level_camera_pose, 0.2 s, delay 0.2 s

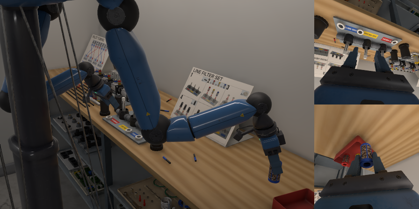R 384 563 931, 34 94 -5, 12 1 99, 35. L -207 544 1450, 42 82 40, -69 0 72, 50. Base. Camera 711, 0 35 94, 100 0 0
R596641483534594495512501599035 L448636613542582540431500572050 B500500500

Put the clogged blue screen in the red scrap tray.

R609652471534594495512500599025 L449636612
